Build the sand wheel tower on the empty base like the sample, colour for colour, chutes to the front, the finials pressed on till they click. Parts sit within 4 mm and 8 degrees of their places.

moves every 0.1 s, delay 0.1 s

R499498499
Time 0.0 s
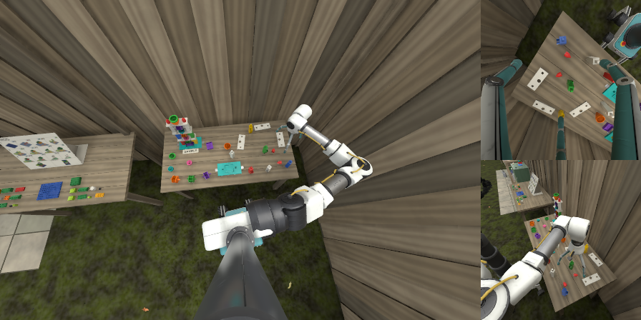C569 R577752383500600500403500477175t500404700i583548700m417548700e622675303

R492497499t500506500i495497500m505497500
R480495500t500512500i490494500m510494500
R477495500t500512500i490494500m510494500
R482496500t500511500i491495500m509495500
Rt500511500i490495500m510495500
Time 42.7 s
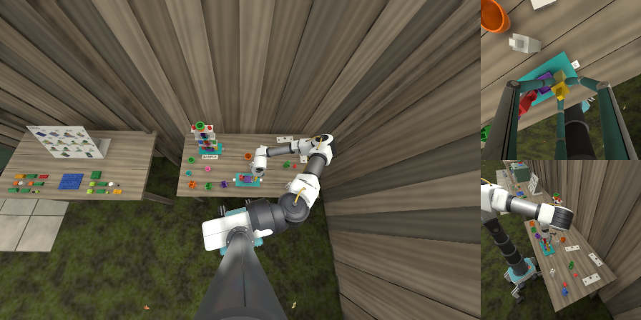C569 R524805330499600499547500412026t500480699i515508699m481510699e595678333

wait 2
R500500499t499514495i493494497m514487494
Rt499516495i491493496m516486493
Rt499517494i488491495m518484492
Rt499518494m519484491
Rt499513496i491493497m514488494
Rt500504499i497498499m505496498
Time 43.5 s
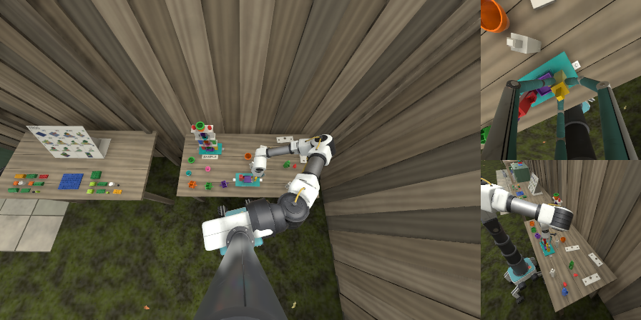C569 R524807331499600499547500412026t500480699i514507698m481511699e595679333

Rt500499500i501500500m499500500
Rt500499500i501501500m499501500
Rt500498500i502501500m499501500
Rt500498500i502501500m498501500
Rt500495500i506504500m496502500
Rt500495500i507504500
Ri506504501m498501501
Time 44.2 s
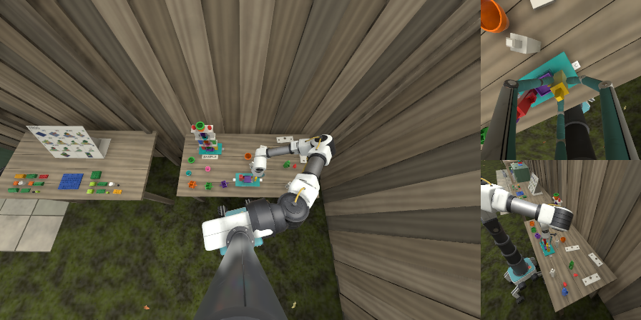C569 R524807331499600499547500412039t500474699i521511699m476513699e595679333

hold
Rt500499501
Ri501501500
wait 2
R499498499
R499494499
R500489499
R500479499
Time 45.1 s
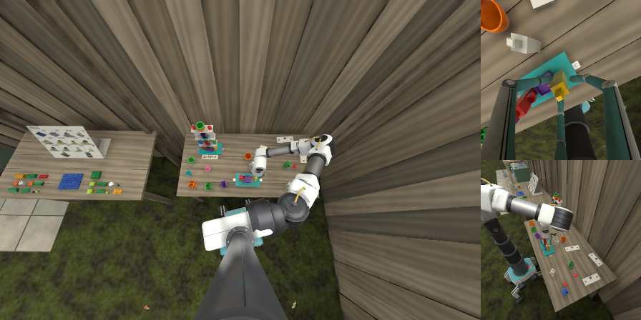C569 R524806331499600499547500412044t500472700i524514699m475514700e595679333

R499469499e511482497
R496459498e512478497
R492454497500499499500e508476500
R481455495500497499500
R468459493500496499500t500498500i502501500m498502500
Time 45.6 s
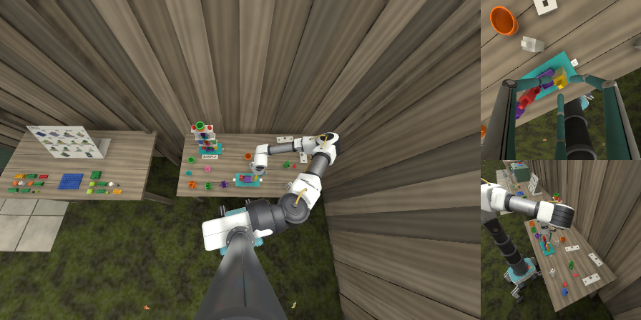C569 R523794331499600500548500412044t500472700i524514699m475514700e598672333

R454466491500494500500t500492500i507504500m493504500
R443470489500493500500
R438474487500492500500e447498530
R435475486500492500500e440496530
R434475487500492500500e438495527
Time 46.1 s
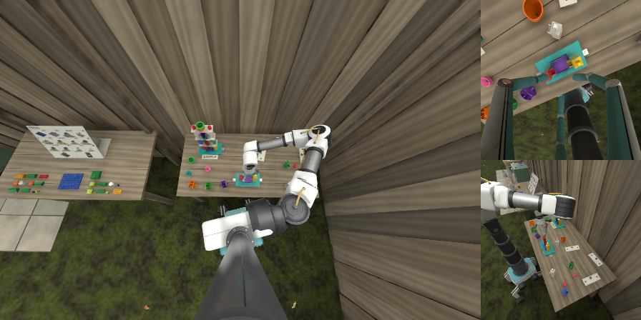C569 R505780327499600500555500416059t500464700i531518699m469517700e584670342

R434475487500492500500
R434475486500492500500
R435475486500492500500
R434475487500492500500
R434475487500492500500
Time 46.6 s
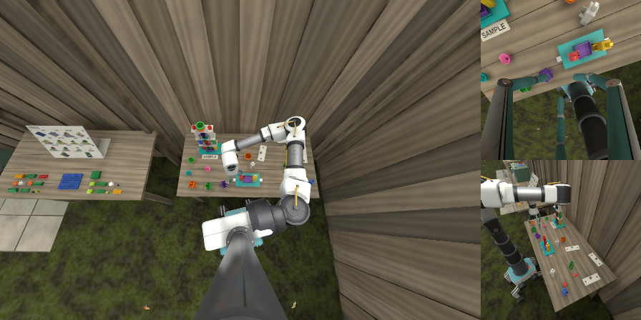C569 R476769322500600499565500424059t500464700i531518699m469518700e552668353

R434475486500492500500
R434475486501492500500e437491500
R435475486501492500500e437490496
R436476487501491500500e440490493
R440477487500492500500e446491491
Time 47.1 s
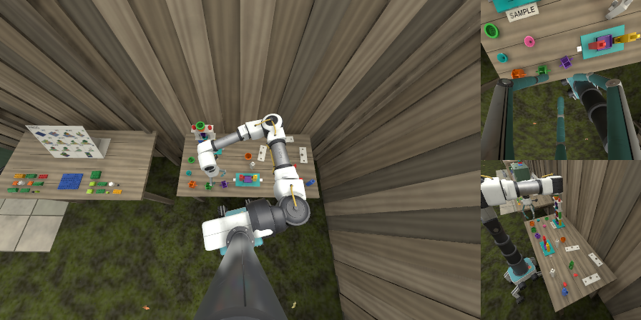C569 R452760318500600500572500431059t500464700i531518699m469518700e530666353

R446480489500493501500
R459484491500495501500
R472489493
R485494496500498500500
hold
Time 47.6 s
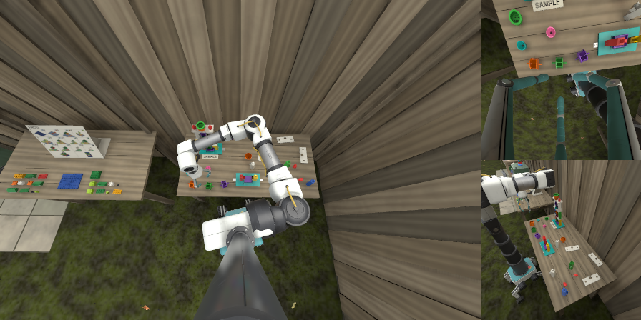C569 R432752314500600500579499438059t500464700i531518699m469518700e511663349

hold
hold
hold
R499502499
R499506499e501510500
R499513499e501517500
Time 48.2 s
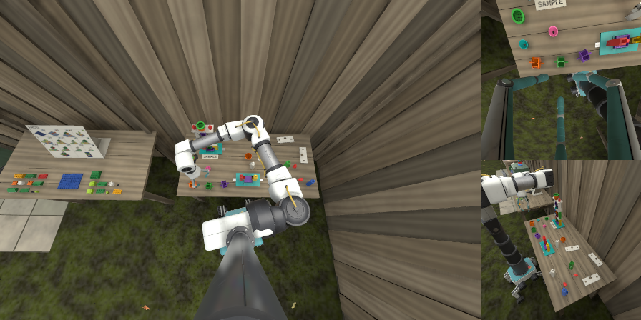C569 R431752314501600500579499439059t500464700i531518699m469518700e511663349

R500519498e501525500
R500525499e501528500
R500527499e501529500
R499525499e500527500
R499524498e501526501
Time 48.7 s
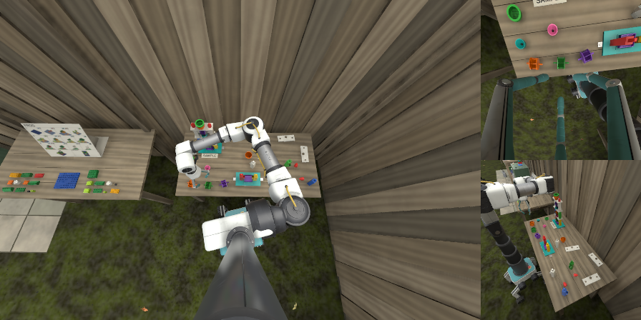C569 R431754314501600500579499439059t500464700i531518699m469518700e511664349

R499525498e500528501
R499527498e501530501
R499524499e501528501
R499523499e501526501
R499521499e501524502
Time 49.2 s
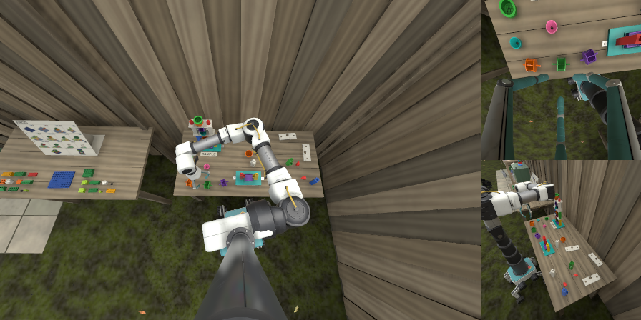C569 R432754312501600500579499439059t500464700i531518699m469518700e511666348

R500524499e501527502
R500524499e501528502
R500525499e500527502
R499524498e500527503
R499526498e500529503
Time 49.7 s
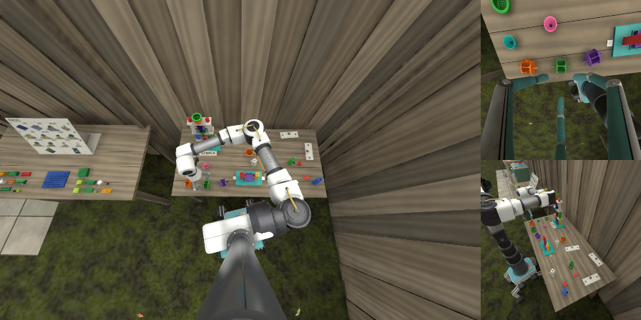C569 R432754310501600500579499439059t500464700i531518699m469518700e512667346

R499525499e500529503
R499524499e500528503
R499522499e500526504
R499524499e500529504
R499525499e500529505
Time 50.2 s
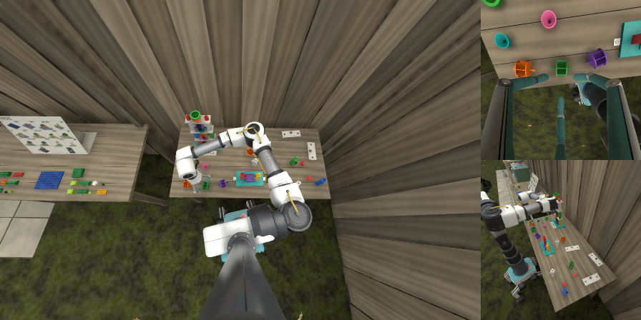C569 R433754306500600500579499439059t500464700i531518699m469518700e512668343

R500525499e499530505
R500526499e499531506
R499527499e499533506
R499526499e499532506
R499521499e498529506
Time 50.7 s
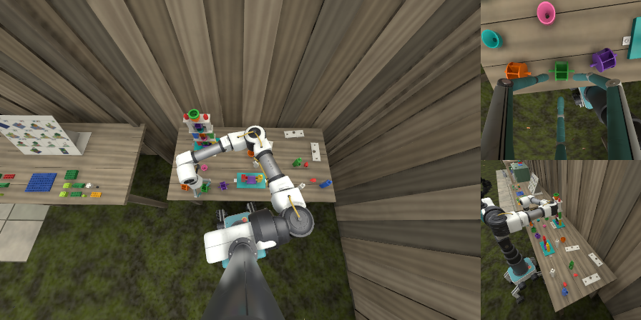C569 R435754299500600500579499439059t500464700i531518699m469518700e513668339

R500515499e499524506
Re499516504
hold
hold
hold
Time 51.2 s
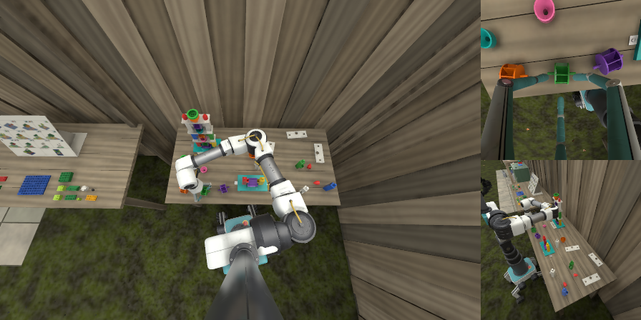C569 R436752294501600500579499439059t500464700i531518699m469518700e514670335

hold
R500504499
R500508499
R501515499
R501520499500500501500t500502500i498499500m502499500
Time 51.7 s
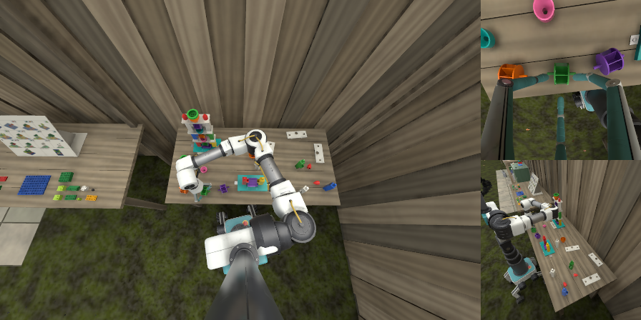C569 R436753294501600500579499439059t500464700i531518699m469518700e514671335

R501519498t500505499i495497499m506497499
R501515499t500502500i499499500m502500500
R500508499
Rm498501500
hold
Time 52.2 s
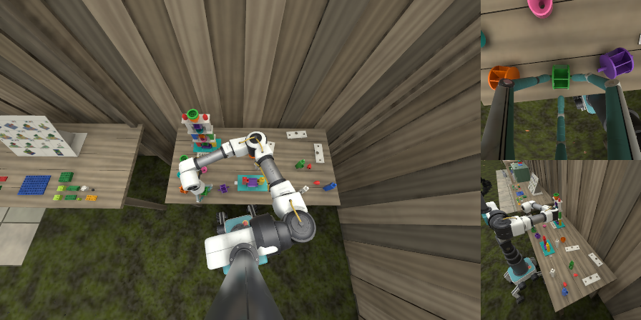C569 R437760294500600500579500439055t500466700i529517699m471517700e515674334

Rt500503500i498499500m503498500
Rt500509500i493496500m508495500
Rt500512500i490494500m510494500
Rt500503499i497499499m503498499
Rt500508497i490494497m510495497
Rt500515495i481488494m517490494
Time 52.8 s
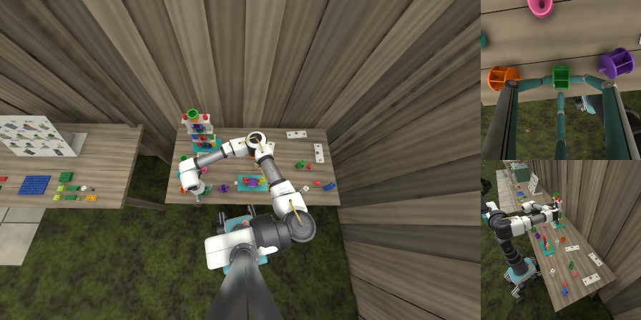C569 R437760294500600500579500439039t500475700i524514700m479512699e515674334

Rt500519494i477485492m522487492
R500496498i480482492m515491494
R500491498t500519495i480479492m510495497
R499483499t500513497i488482495m502500500
R499477499i488481495
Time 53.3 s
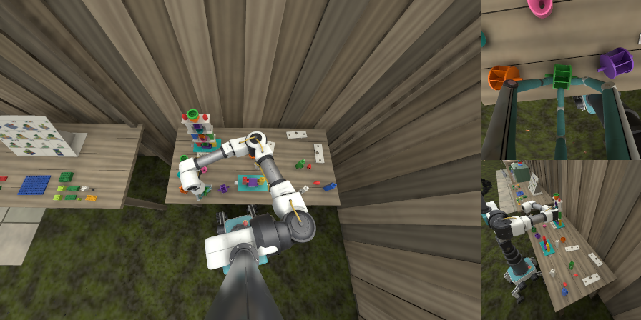C569 R437758294500600500579500439026t500477698i519516699m491505695e515673335

R499478499
R500482499i488480494
hold
Rt500514496i486479493
R499498499
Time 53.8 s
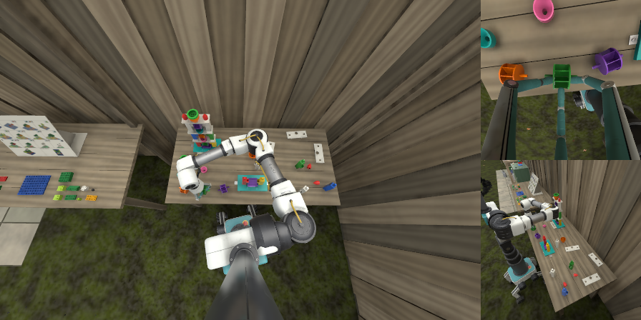C569 R437751294500600500579500439026t500476699i521514699m492505695e515670335

Rt500516496i485479493m502499500
Ri484478492
Rt500517496
R502498499t500517495i483477491m502499499
R507495500
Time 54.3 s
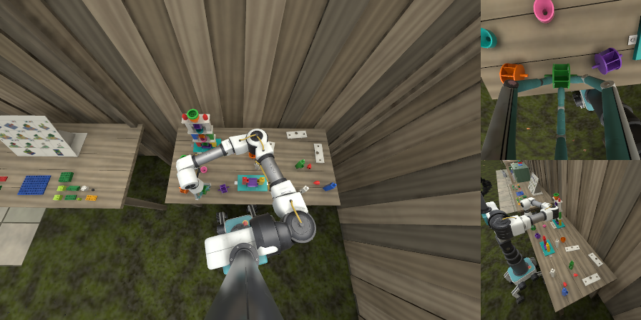C569 R437751294500600500579500439026t500476699i522513699m493505695e515670335

R516489503498500500500i484478491
R527482506496499500500i483478491
R538475509495498500500t500518495i482477491
R548469511494498500500m502498500
R554465512493497499500t501519494i480476490
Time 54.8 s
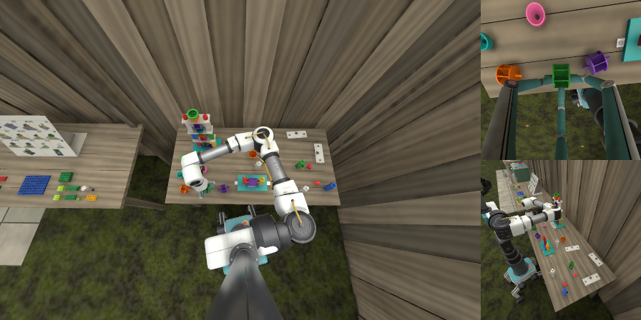C569 R446745296499600496580498440026t500476699i523512699m494505695e529667339

R556463513492497499500t501519494m502498499
R557463513492497499500t501519494
R556463512492498500500
R557463512492498500500
R556463512492497500500t501519495i479476490m501498500
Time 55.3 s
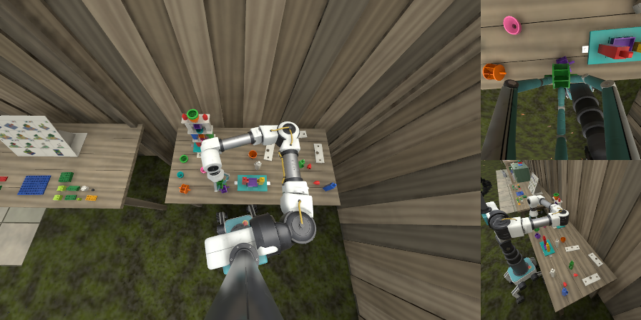C569 R467732300499599486582492443026t500476699i523512699m494505695e551663340

R557464512492497500500
R557466512492497500500
R559471513492497500500
R560477514492497500500t501519494i480477490m499498500e566495473
R559488513492497499500t501518494i480478490m498499500e561499471
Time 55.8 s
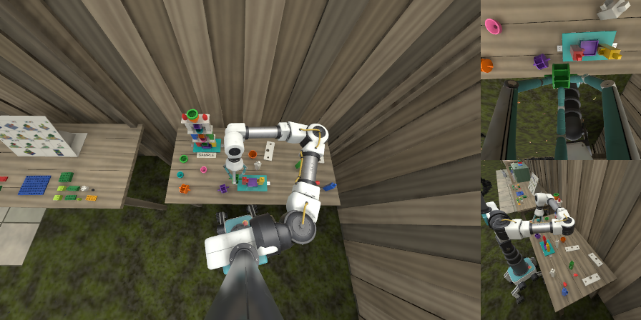C569 R493716305499597474584487448026t500476699i523512699m493505695e584659332

R556500512492497500500t501518495i480479491e557504468
R546515510492498500500
R534531508493498500500t501519495i479477490m500499500
R521541505494498500500
R510546502495498500500
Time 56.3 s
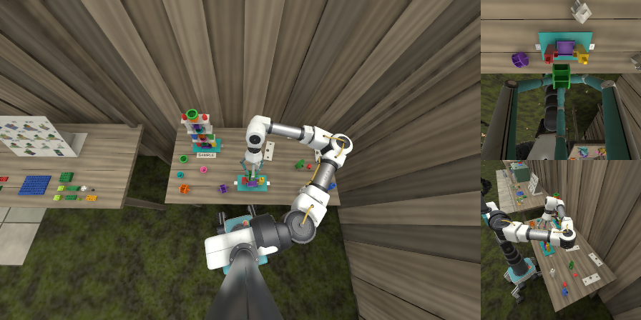C569 R512721310499593463586482452026t500477699i522513699m492504695e600664322

R503541500t501519494m501500500
R500530499
R499518499
R499508499
hold
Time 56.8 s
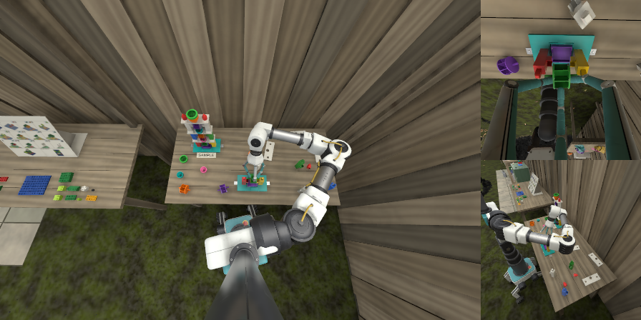C569 R514734310500591459587480454026t500477699i522513699m492505695e601669320

R499500499
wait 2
R499499499
R499500499500501500500
R499502499
R499504499
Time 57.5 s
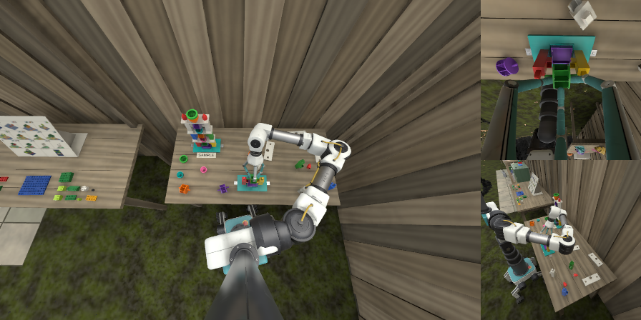C569 R514735310499592460587480454026t500477699i522513699m492505695e601670320

R499505499500501500500
R499506499
R499506498
R499506498
R499506499
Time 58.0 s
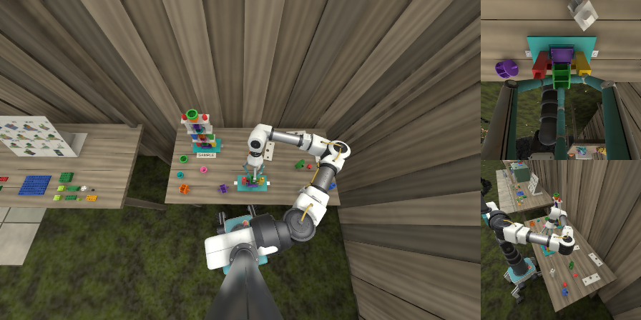C569 R514738310499591460586480453026t500477699i522513699m492505695e601671320

R499506499
R499506499
R499506499t501519494i479476489m500501500
R499506499
R500506499
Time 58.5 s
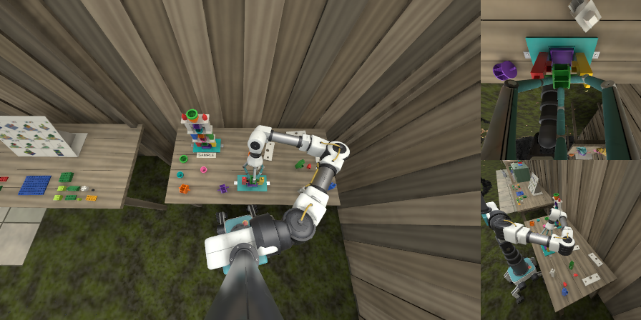C569 R514741310499591460586480453026t500477699i522513699m492505695e601672320

R500506499
R500505499
R499506499
R499506499
R499506498
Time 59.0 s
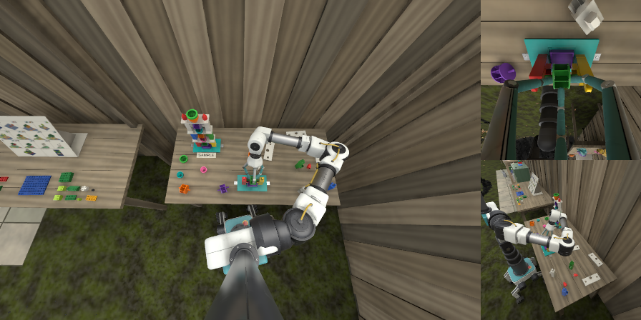C569 R514743310499591460586480453026t500477699i522513699m492505695e601673319

R499506499
R499506499
R499506499
R499505499
R499505499
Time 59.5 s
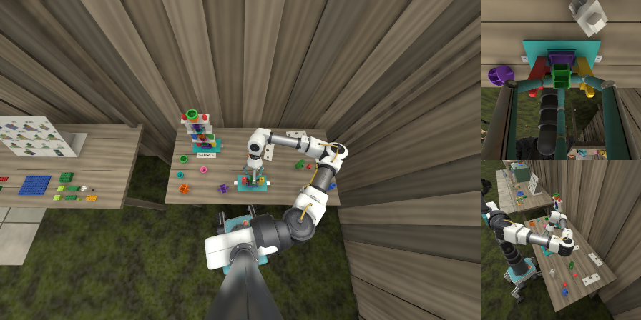C569 R514746310499591460586480453026t500477699i522513699m492505695e601674319

R499506499
R500506499
R500506498
R500504499
Re502498499
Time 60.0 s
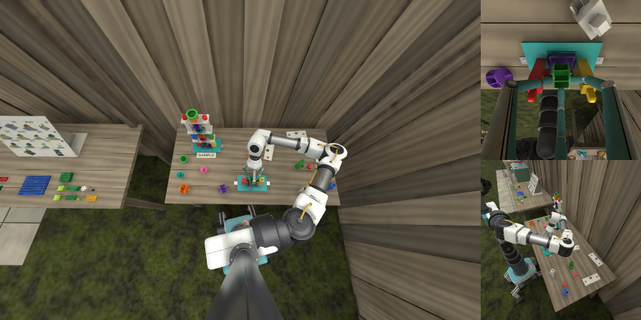C569 R514749310499591460586480453026t500477699i522513699m492505695e601675319

R499501499
Rt501519495m500501502
hold
hold
hold
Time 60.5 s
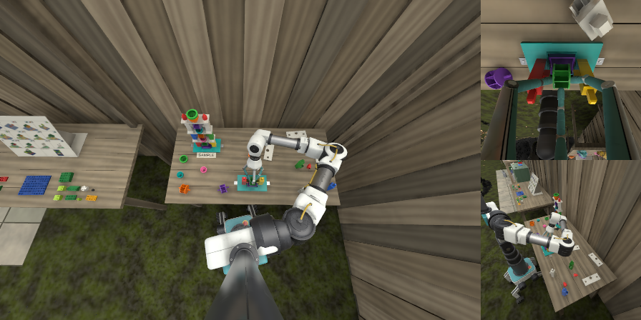C569 R514749310499591460586480453027t500477699i521514699m492505697e601675320

R499499499
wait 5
Rt501519494i481476490m501501499
hold
Rt501518495i480480491m501501500
Rt501508498i491489497m500500501
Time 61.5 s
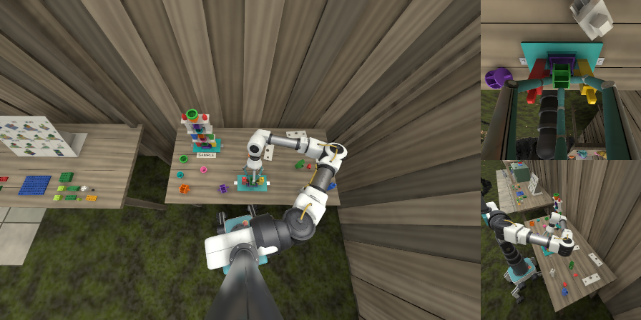C569 R514749310499591460586480453026t500477699i522513699m492505696e601675319

R500500499t500499500i500500501
Ri501500500m499500500
R500501499t500498500i502500500m498501500
Rt500498500i502500499m497502500
Rt500497500i503500500m496503501
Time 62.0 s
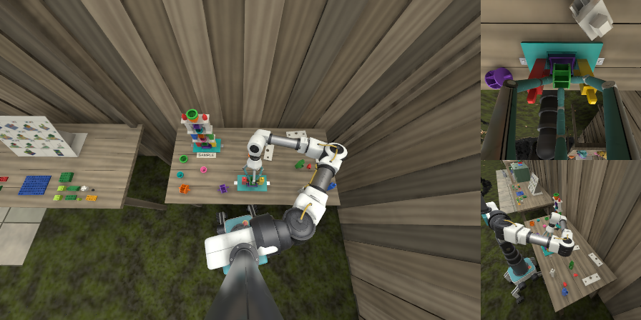C569 R514750310499591460586480453030t500474699i523516699m491506696e601675319

Rt500495500i505501500m488507502
Rm486508502
Rt500498500i502500500m489506502
hold
Rt500498501i501500501m498501501
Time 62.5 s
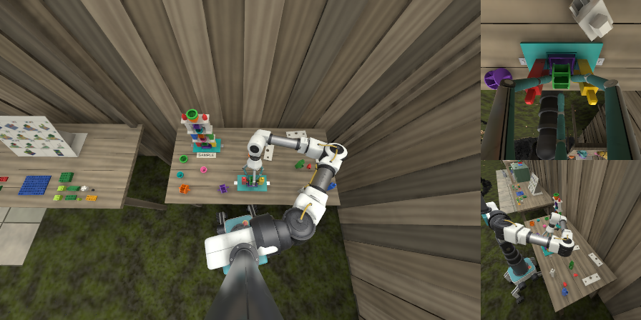C569 R514750310499591460586480453046t500471699i527516699m476514699e601675319

hold
Rm499500500
R499499499t500498501m499500500
R499497500
R499493501t500497501
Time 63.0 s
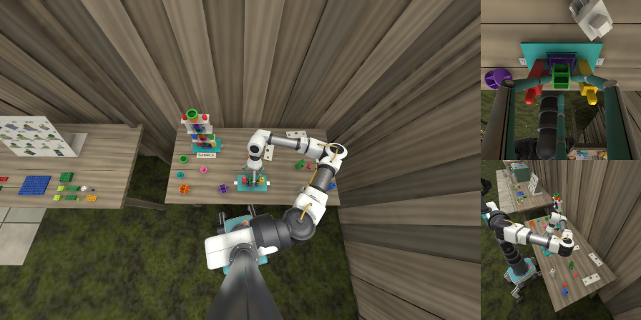C569 R514750310499591460586480453047t500471699i527516700m475515699e601675319

R499485505
R500475509i499499500
R503468516500499500500t500501499
R508464522501498501500m499501500
R517467528502494502500t500496499i505503499m494503500
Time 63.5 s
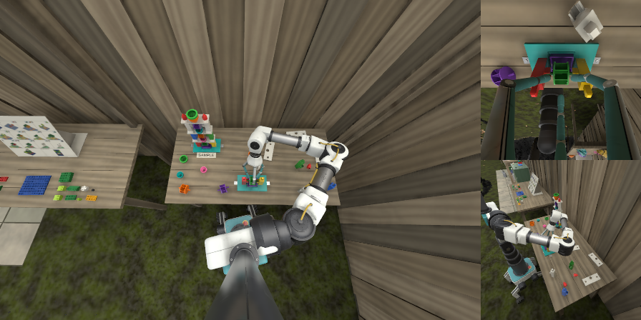C569 R514743313499592460586480453049t500468700i527515700m474515699e601672320

R528473534504491503500t500489500i510506500m489506500
R537480539505488504500t500484500i514508500m486508500
R543486542506486505500t500483500i515509500m485509500
R547489544506485505500t500486500i513508500m487508500
R548490545507484505500
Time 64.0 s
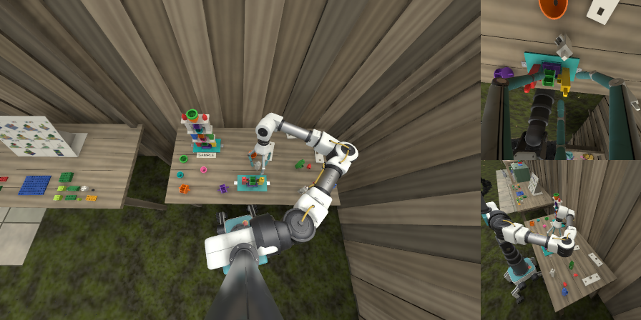C569 R526733327499593464592487463081t500453699i540523700m460523699e607667316

R549490545507483505500e518489483
R549489545507483505500e517487484
R549491544507483504500
R548492544507483504500
R547498544507483503500
